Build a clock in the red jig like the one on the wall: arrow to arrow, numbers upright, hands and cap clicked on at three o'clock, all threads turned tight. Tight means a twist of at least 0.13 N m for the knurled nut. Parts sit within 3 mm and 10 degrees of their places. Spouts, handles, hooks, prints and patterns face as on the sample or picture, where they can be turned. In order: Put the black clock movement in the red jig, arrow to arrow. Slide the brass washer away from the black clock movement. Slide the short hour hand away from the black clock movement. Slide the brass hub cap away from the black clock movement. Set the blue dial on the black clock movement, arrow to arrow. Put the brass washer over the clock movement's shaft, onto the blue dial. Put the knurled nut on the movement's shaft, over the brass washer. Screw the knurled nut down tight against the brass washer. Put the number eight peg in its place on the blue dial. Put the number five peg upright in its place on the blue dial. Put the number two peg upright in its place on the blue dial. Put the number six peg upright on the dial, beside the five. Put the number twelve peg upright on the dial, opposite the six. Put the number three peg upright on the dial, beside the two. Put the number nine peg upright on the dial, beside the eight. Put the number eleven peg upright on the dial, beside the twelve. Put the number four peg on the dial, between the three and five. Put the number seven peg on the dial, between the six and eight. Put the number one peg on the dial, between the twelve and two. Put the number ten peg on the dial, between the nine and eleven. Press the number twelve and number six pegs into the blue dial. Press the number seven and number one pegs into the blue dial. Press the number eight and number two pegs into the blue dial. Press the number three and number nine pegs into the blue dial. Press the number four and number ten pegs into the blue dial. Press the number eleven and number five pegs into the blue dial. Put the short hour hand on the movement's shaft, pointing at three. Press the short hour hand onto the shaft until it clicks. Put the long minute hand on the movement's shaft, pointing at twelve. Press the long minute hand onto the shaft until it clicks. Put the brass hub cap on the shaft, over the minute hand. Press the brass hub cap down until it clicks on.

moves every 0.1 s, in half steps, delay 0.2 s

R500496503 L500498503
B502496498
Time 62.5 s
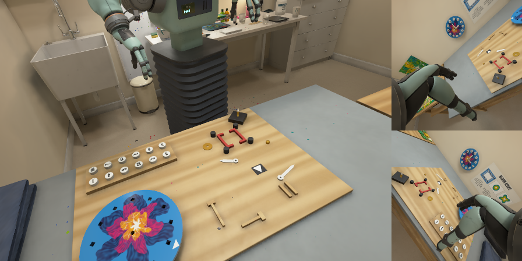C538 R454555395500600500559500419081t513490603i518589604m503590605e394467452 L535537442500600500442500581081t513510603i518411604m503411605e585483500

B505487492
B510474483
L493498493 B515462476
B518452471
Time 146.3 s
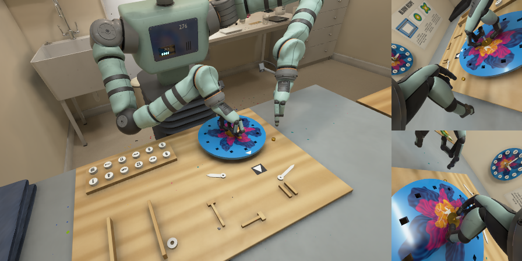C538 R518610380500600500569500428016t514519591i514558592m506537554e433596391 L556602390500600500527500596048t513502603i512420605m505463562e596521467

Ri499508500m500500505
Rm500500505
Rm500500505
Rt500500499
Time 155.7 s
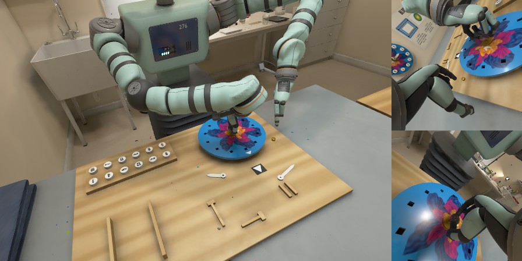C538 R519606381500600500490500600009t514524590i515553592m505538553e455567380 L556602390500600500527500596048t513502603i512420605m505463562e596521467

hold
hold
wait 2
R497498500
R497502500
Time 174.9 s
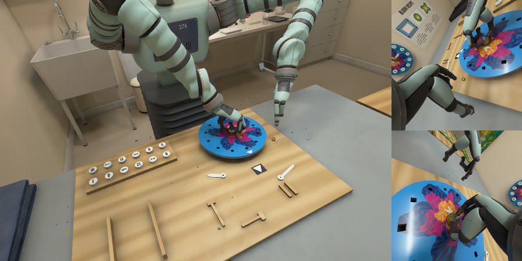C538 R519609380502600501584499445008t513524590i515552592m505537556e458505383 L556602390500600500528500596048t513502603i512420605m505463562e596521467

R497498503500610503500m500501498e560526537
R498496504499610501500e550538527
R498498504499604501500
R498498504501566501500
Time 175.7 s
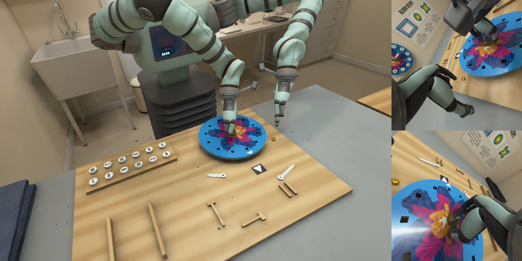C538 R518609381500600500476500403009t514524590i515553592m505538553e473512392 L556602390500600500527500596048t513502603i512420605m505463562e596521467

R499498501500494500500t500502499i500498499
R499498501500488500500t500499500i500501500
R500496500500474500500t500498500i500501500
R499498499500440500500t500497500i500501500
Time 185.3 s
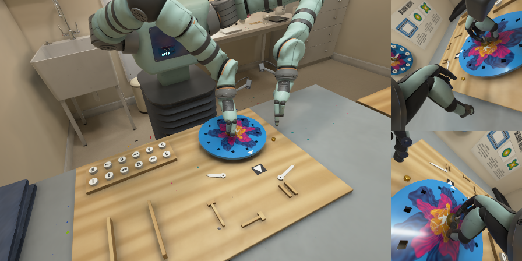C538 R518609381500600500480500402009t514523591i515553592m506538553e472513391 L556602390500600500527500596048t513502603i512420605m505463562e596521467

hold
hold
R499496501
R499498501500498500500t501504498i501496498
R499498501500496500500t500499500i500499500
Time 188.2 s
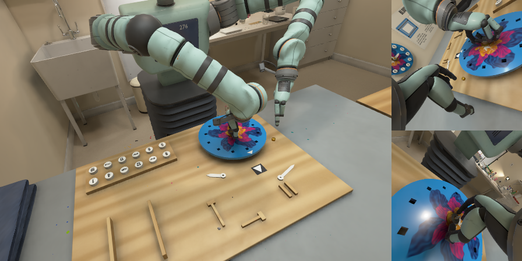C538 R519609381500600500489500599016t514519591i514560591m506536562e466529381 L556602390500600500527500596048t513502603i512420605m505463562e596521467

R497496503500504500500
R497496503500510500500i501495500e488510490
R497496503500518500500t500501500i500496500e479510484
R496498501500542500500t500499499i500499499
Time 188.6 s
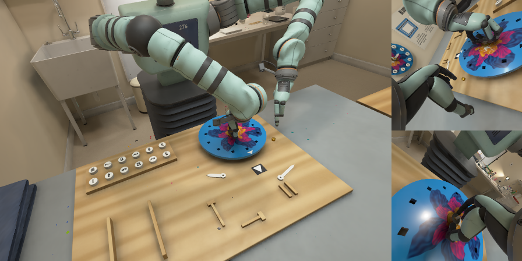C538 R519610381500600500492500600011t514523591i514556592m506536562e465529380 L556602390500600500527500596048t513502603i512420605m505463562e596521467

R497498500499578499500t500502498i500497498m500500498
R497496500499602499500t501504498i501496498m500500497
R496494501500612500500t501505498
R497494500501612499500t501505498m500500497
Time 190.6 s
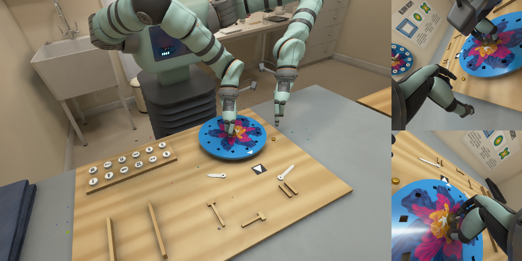C538 R518610381500600500475500403009t514524591i515553592m506537553e472513391 L556602390500600500527500596048t513502603i512420605m505463562e596521466

R500496500500494500500t500502499i500498499
R500498500500488500500t500499500i500501500
R500498500500474500500t500498500i500501500
R499496499500440500500t500498500i500502500
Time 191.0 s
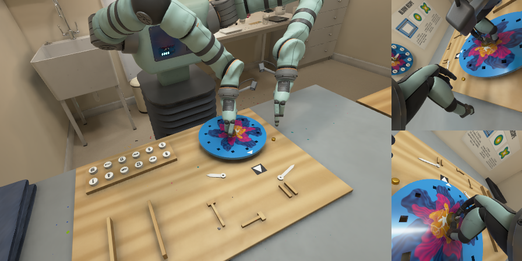C538 R518610381500600500478500402009t514524591i515554592m506537553e471513390 L556602390500600500527500596048t513502603i512420605m505463562e596521467

R499496499500408500500t500497500i500502500
R497498500500392500500t499496500i499504500
R497498500500388500500t499496500
R499498501501388499500t500499500i500503500m500499504
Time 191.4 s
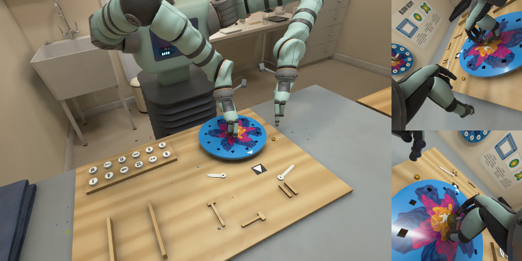C538 R518610380500600500520500402013t514521591i515556592m506537553e465513384 L556602390500600500527500596048t513502603i512420605m505463562e596521466

R499498501501388499500m500500505e430504464
R499498501500388500500m500500505
R501496501500388500500m500500505
R501496501501388499500m500500504
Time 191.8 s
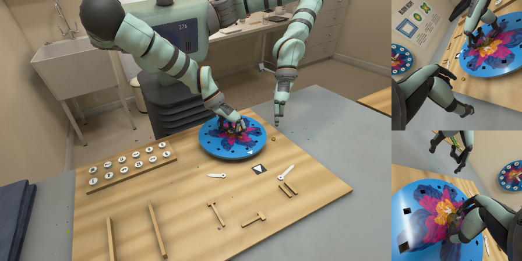C538 R518610380499600500591500459017t513519591i514559592m506537557e446514372 L556602390500600500527500596048t513502603i512420605m505463562e596521467

R501494501501388499500i499500499m500500503
R500494500501388499500e554508526 Le500502494
R500496503500388500500e537544504
R497498503501390501500e527566494 Le500506497
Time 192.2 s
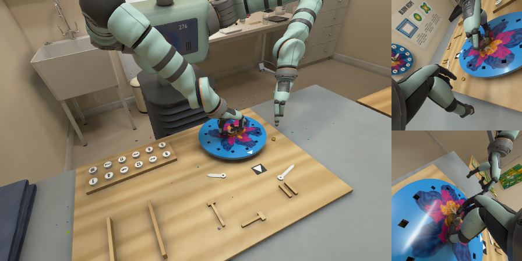C538 R519609381501600499591500542017t514519591i514560592m506537562e454510378 L556602390500600500527500596048t513502603i512420605m505463562e596521467

R494498500500390503500
R494500503499390501500e552572517
R498494504500398500500e545574518
R498496504501438501500
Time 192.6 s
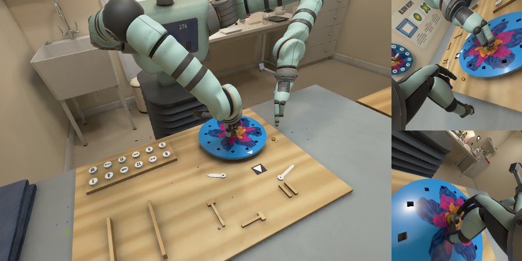C538 R519610381500600500538500592017t514519591i514560591m506537562e460520378 L556602390500600500527500596048t513502603i512420605m505463562e596521467

hold
R494496503500496500500
R494496503
hold
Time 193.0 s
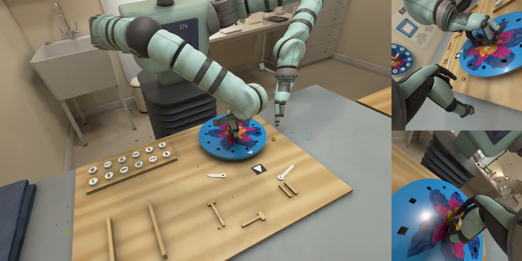C538 R519610381500600501490499600017t514519591i514560591m506537562e466529381 L556602390500600500527500596048t513502603i512420605m505463562e596521467

Rt500503499i500498500
R499498501499502499500t501505500i501495501
R499498501499506499500
R496496501500514500500i501495500
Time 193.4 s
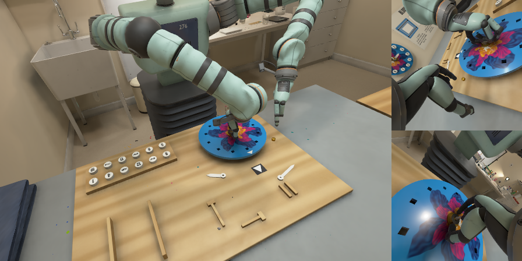C538 R519610381500600501490499599016t514519591i514559591m506537562e466529381 L556602390500600500527500596048t513502603i512420605m505463562e596521467

R496496501500526500500t500498499i500499499
R497498500499558499500t500501498i500497498
R497496500499592499500t500504498i500496498m500500497
R497494500500608500500t501506498i501494497
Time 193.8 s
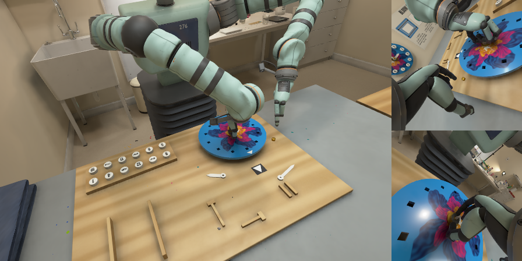C538 R519610381500600500507500600011t514522590i515555591m506537562e460526377 L556602390500600500527500596048t513502603i512420605m505463562e596521467

R497496500501612499500
R496496501501612499500t501507498i501493498m500500497
R496496501501612499500
R497496503500612500500t502507498m500500497
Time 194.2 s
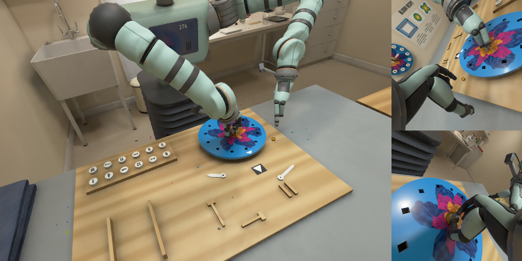C538 R519610380500600500577500564009t514523590i515553590m506537559e448516373 L556602390500600500528500596048t513502603i512420605m505463562e596521467

R497496503500612500500t502507497m500500497
R498498504500612500500
R498498504500612500500
R500498503497612500500m500501498e550504530
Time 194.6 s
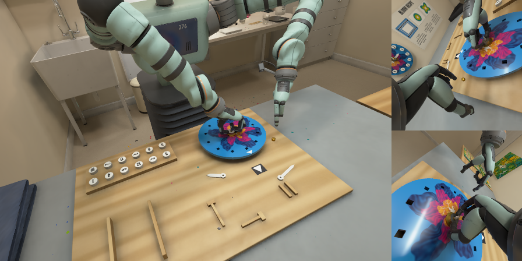C538 R518609380500600501599500484009t513523591i515552591m506537555e453506379 L556602390500600500527500596048t513502603i512420605m505463562e596521467

R500498503499612501500e542522518
R497502503500612503500
R498500504499610501500e558528536
R501498504499610501500e546540523
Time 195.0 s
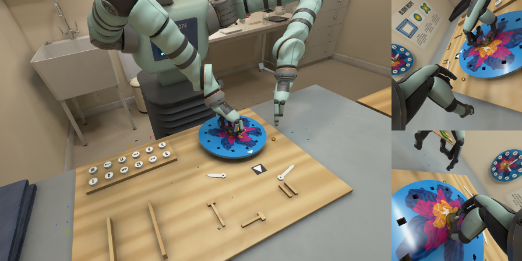C538 R518609380501600501553500415009t513523591i515552591m506538553e464507386 L556602390500600500527500596048t513502603i512420605m505463562e596521467

R501498504500604500500
R501498504500566500500
hold
R501498501
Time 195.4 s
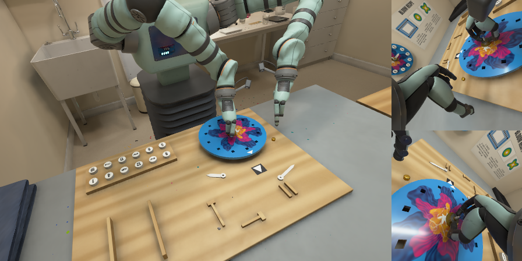C538 R517609381500600500480500402009t512524591i515553592m506538553e472512392 L556602390500600500527500596048t513502603i512420605m505463562e596521467

hold
Rt503505498i501494498
R501498501500498500500t501502499i500498499
R503498500500494500500t500499500i500501500
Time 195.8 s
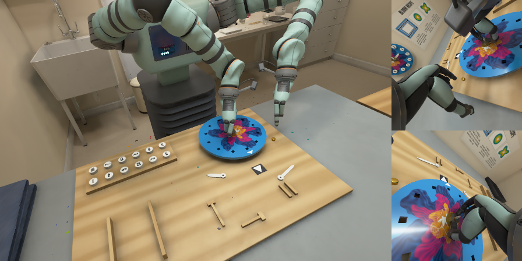C538 R517609381500600500475500403009t512524591i515553592m506538553e473512392 L556602390500600500527500596048t513502603i512420605m505463562e596521467

R503498500500486500500t500498500i500501500
R500498500500476500500t500497500i500502500
R500498500500446500500t500497500i500502499
R500498500500418500500t500495500i499505499m500500501e450506450
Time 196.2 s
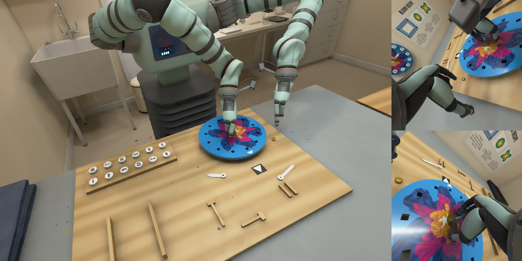C538 R518610381500600500483500401011t512523591i514555592m506538553e472512391 L556602390500600500527500596048t513502603i512420605m505463562e596521467

R497496500500406500500t501497500m500499505
R497496500500404500500t502499500m500498506
R500498500501404499500m500499506
R500498500501402499500m500500505e428512455
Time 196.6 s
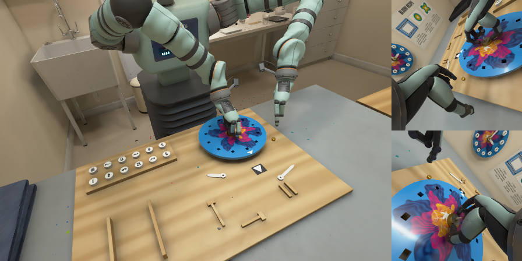C538 R518609380499600500550500413017t513518591i514560591m506537557e458513379 L556602390500600500527500596048t513502603i512420605m505463562e596521467

R499496501500402500500
R499498501500402500500e466492488
R500498500501404499500
R499496501501410499500
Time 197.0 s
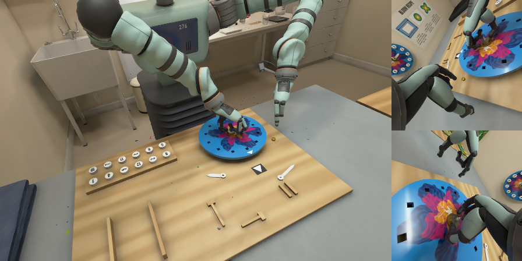C538 R519610380499600499595500470017t514519591i514560591m506537562e447513373 L556602390500600500527500596048t513502603i512420605m505463562e596521467

R499496501501444499500
R497496500500480500500
hold
hold
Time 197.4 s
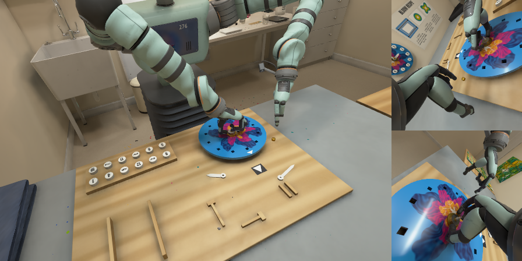C538 R519610380500600499599500513017t514519591i514560591m506537562e448510375 L556602390500600500527500596048t513502603i512420605m505463562e596521467

R499498501501504499500t500503500i500498500
R499498501501506499500t501505500i501495501
R499498501500514500500
R499496501500526500500i501495500
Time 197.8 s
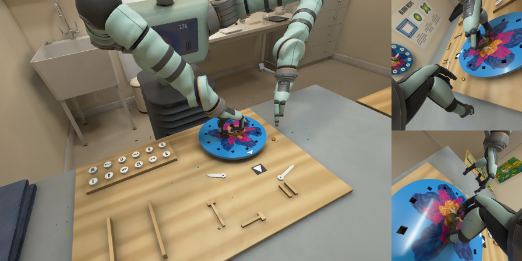C538 R519610380500600500599500511014t514521591i514558591m506537562e448510375 L556602390500600500527500596048t513502603i512420605m505463562e596521467

R497496500500554500500t500499499i500499499e485518487
R497498500500580500500t500502498i500498498m500500499e490526487
R497498503500594500500t501505497i501496497m500500497
R497496503500598500500t501507498i501495498e539516512
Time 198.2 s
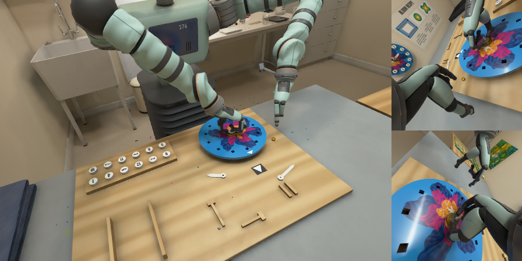C538 R519610380500600500596500472012t514521590i515554591m506537562e445514372 L556602390500600500527500596048t513502603i512420605m505463562e596521467

R497498503500598500500t501506498i501494498m500500497
R498498504497596500500t501507498m500500497e575498542
R500498503497596500500
R500498503499598501500i501493498m500500497
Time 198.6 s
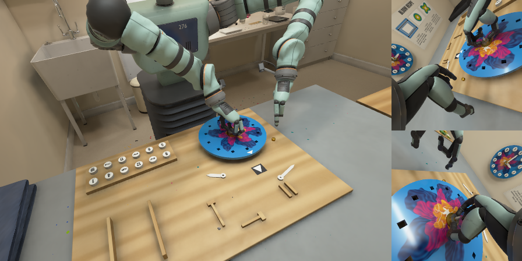C538 R518609380500600501553500415009t513524590i515553591m506537558e456514377 L556602390500600500527500596048t513502603i512420605m505463562e596521467

R500498503499598501500
R500500503500590500500m500500498
R500500503500556500500
Ri501493497m500501498
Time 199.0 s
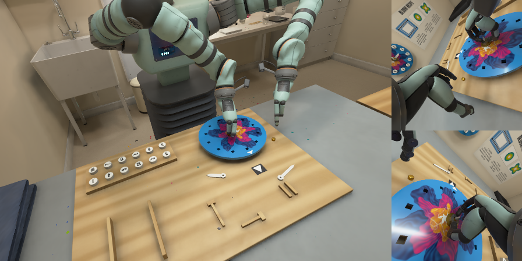C538 R518609381500600500484500401008t513524590i515553591m506537555e470514388 L556602390500600500527500596048t513502603i512420605m505463562e596521467

R500500503500504500500
hold
hold
R499500501500498500500t502505498i501495498
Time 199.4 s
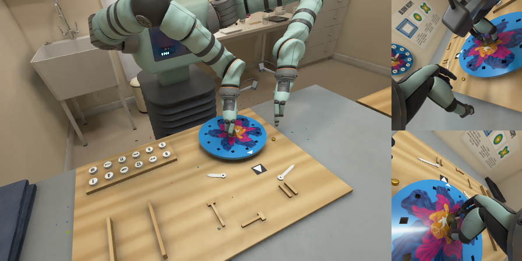C538 R518609381500600500475500403009t513524590i515554591m506538553e471514390 L556602390500600500527500596048t513502603i512420605m505463562e596521467

R499500501500494500500t501502499i501498499
R499500501500488500500t500499500i500501500
R500500500500478500500
R499500499500458500500t499497500i499502500
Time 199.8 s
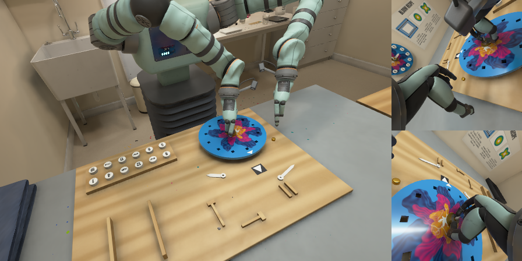C538 R518609381500600500480500402009t513524590i515554591m506538553e471514389 L556602390500600500527500596048t513502603i512420605m505463562e596521467

R497498500499440499500t499496501i499503500
R497498500500434497500t499495501i499504500
R497498500500436500500t500497500i500503500m500500501e456500465
R497498500500460500500t501499500i500502500m500499504
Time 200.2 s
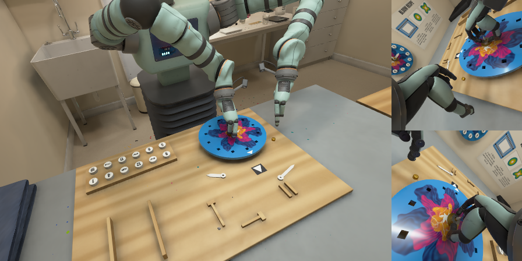C538 R518610381500600500520500402015t512520591i514557591m506538553e464514383 L556602390500600500527500596048t513502603i512420605m505463562e596521467

R499496501m500500505
Rm500500505
Rt501500500m500500505
Rt501503500i500497500m500499505
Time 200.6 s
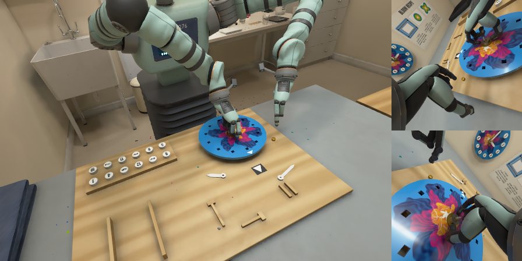C538 R518610381500600500537500407017t513519591i514559591m506537558e461514380 L556602390500600500527500596048t513502603i512420605m505463562e596521467

Rt501505500i500495500
Rt501505500
Ri501495500
Rt500497500i501495500
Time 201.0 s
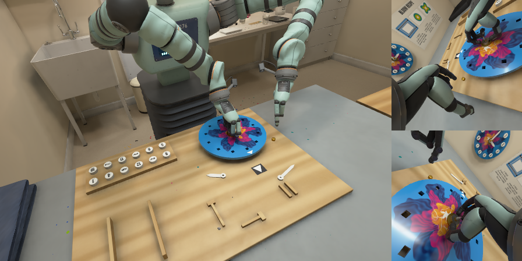C538 R518610380500600500537500407011t514522591i514555591m506536563e460514380 L556602390500600500527500596048t513502603i512420605m505463562e596521467

Rt500498500i500499500
Rt501506497i501494497m500500498
Rt501515493i502487492m500500497
R497498503500504500500t502520491i504483489
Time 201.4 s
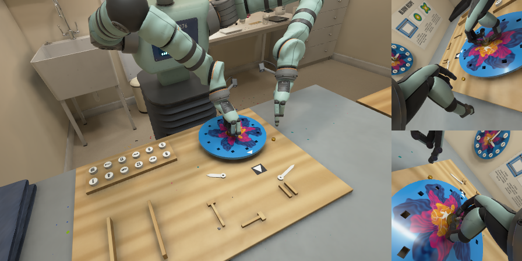C538 R518610380500600500537500407011t514521591i515553592m506536563e460514380 L556602390500600500527500596048t513502603i512420605m505463562e596521467

R497496503500522500500m500500497
R497496503500544500500t502520490i504481488m500500497
R497498503500554500500
R497498503500554500500m500500497
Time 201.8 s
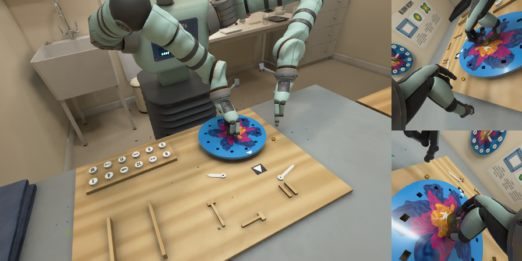C538 R518610381500600500521500402009t514523591i515553592m506536558e464513383 L556602390500600500527500596048t513502603i512420605m505463562e596521467

R497498503500554500500
R497498503499552499500
R497498503499532499500t504520489m500500498
R497498503500512500500
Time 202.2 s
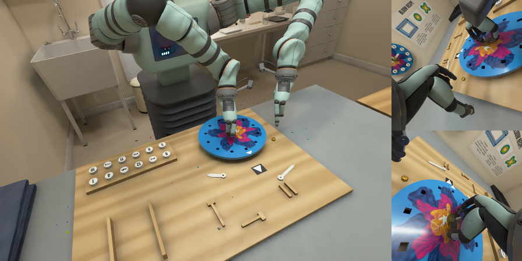C538 R518610381500600500485500401008t513524591i516553592m506536556e469514388 L556602390500600500527500596048t513502603i512420605m505463562e596521467

hold
Rm500501499
Rt503515493i502484491
R499498501500498500500t501505498i501494498m499500500
R499498501500494500500t500499500i499500500m500499501
